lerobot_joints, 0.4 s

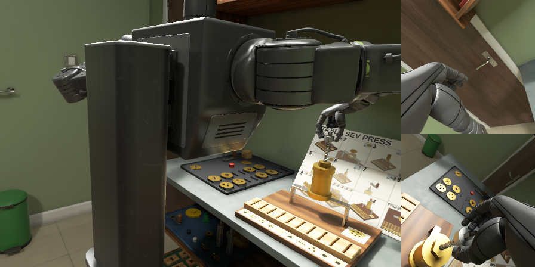R joints 98 42 -101 97 118 -54 -41, 503 -79 1123, 0 0 -100, 6 100 0, 33, tips 13 16 105, 20 62 105, 5 62 105, -8 34 55, -18 33 50. L joints 116 130 -84 117 77 -64 10, 293 610 1240, 31 14 -94, -85 -40 -34, 81, tips 13 10 103, 18 -89 104, 3 -90 105, -11 -90 102, -24 -88 86. Torso joints 843. Base. Camera -290 -459 1304, 60 76 -24, 79 -61 6
{"right_j1.pos": 97.5, "right_j2.pos": 42.4, "right_j3.pos": -100.7, "right_j4.pos": 97.4, "right_j5.pos": 118.3, "right_j6.pos": -53.6, "right_j7.pos": -41.2, "right_grip.pos": 41, "right_thumb_x.pos": 12.8, "right_thumb_y.pos": 16.4, "right_thumb_z.pos": 104.8, "right_index_x.pos": 20.3, "right_index_y.pos": 61.8, "right_index_z.pos": 105.5, "right_middle_x.pos": 5.4, "right_middle_y.pos": 61.9, "right_middle_z.pos": 105.5, "right_ring_x.pos": -8.3, "right_ring_y.pos": 33.7, "right_ring_z.pos": 55.4, "right_little_x.pos": -17.7, "right_little_y.pos": 32.8, "right_little_z.pos": 49.8, "left_j1.pos": 115.9, "left_j2.pos": 129.7, "left_j3.pos": -84.3, "left_j4.pos": 117.1, "left_j5.pos": 76.7, "left_j6.pos": -64.1, "left_j7.pos": 10.0, "left_grip.pos": 100, "left_thumb_x.pos": 12.6, "left_thumb_y.pos": 10.4, "left_thumb_z.pos": 103.3, "left_index_x.pos": 17.7, "left_index_y.pos": -89.1, "left_index_z.pos": 104.2, "left_middle_x.pos": 3.3, "left_middle_y.pos": -89.6, "left_middle_z.pos": 105.2, "left_ring_x.pos": -10.5, "left_ring_y.pos": -90.1, "left_ring_z.pos": 102.1, "left_little_x.pos": -23.7, "left_little_y.pos": -87.9, "left_little_z.pos": 85.7, "t1.pos": 842.7, "forward.pos": 0.0, "left.pos": 0.0, "turn_left.pos": 0.0}

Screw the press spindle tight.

{"right_j1.pos": 97.5, "right_j2.pos": 42.4, "right_j3.pos": -100.8, "right_j4.pos": 97.4, "right_j5.pos": 118.2, "right_j6.pos": -53.6, "right_j7.pos": -41.1, "right_grip.pos": 26, "right_thumb_x.pos": 12.9, "right_thumb_y.pos": 22.8, "right_thumb_z.pos": 104.8, "right_index_x.pos": 20.3, "right_index_y.pos": 55.3, "right_index_z.pos": 105.5, "right_middle_x.pos": 5.4, "right_middle_y.pos": 56.9, "right_middle_z.pos": 105.4, "right_ring_x.pos": -8.3, "right_ring_y.pos": 33.8, "right_ring_z.pos": 54.8, "right_little_x.pos": -17.5, "right_little_y.pos": 32.7, "right_little_z.pos": 49.7, "left_j1.pos": 115.9, "left_j2.pos": 129.7, "left_j3.pos": -84.3, "left_j4.pos": 117.1, "left_j5.pos": 76.6, "left_j6.pos": -64.1, "left_j7.pos": 10.1, "left_grip.pos": 100, "left_thumb_x.pos": 12.6, "left_thumb_y.pos": 10.4, "left_thumb_z.pos": 103.3, "left_index_x.pos": 17.7, "left_index_y.pos": -89.1, "left_index_z.pos": 104.2, "left_middle_x.pos": 3.3, "left_middle_y.pos": -89.5, "left_middle_z.pos": 105.2, "left_ring_x.pos": -10.5, "left_ring_y.pos": -90.1, "left_ring_z.pos": 102.1, "left_little_x.pos": -23.7, "left_little_y.pos": -87.9, "left_little_z.pos": 85.7, "t1.pos": 842.7, "forward.pos": 0.0, "left.pos": 0.0, "turn_left.pos": 0.0}
